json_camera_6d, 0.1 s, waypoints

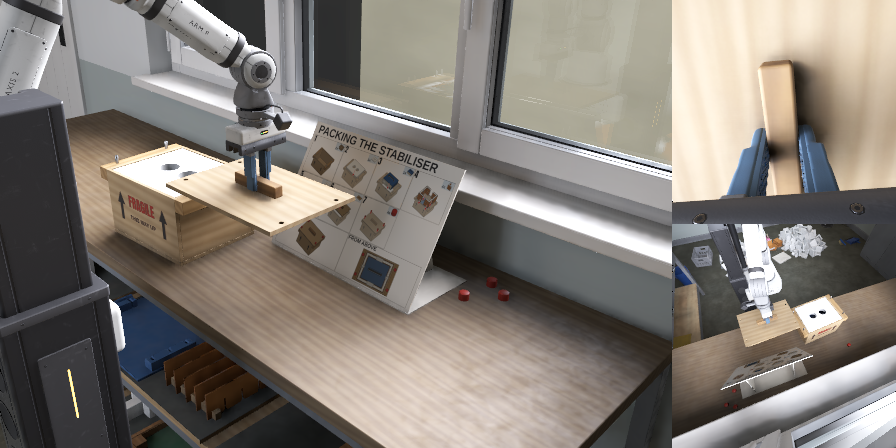R -151 -82 1366, 0 90 44, -69 31 -65, 22. Base. Camera 758, 1 -90 -44
{"arm": {"position": [-0.151, -0.082, 1.366], "rotation": [0.721, 0.305, -0.622, -0.693, 0.313, -0.649], "gripper": 0.022}, "base": [0.000, 0.000, 0.000]}

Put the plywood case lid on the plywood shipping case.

{"arm": {"position": [-0.211, -0.149, 1.412], "rotation": [0.700, 0.313, -0.643, -0.715, 0.307, -0.629], "gripper": 0.000}, "base": [0.000, 0.000, 0.000]}
